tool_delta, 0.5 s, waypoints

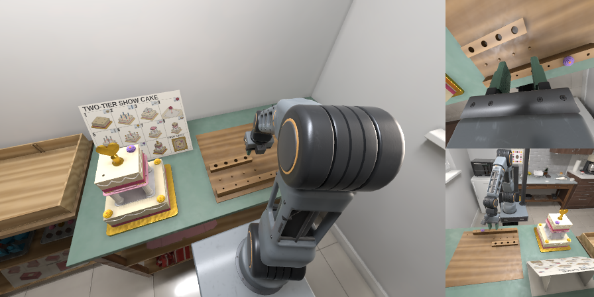R 128 525 458, -4 97 26, 99 0 13, 40. Base. Camera 683, 0 75 66, 100 0 0

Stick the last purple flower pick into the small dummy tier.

R445635550498510509500
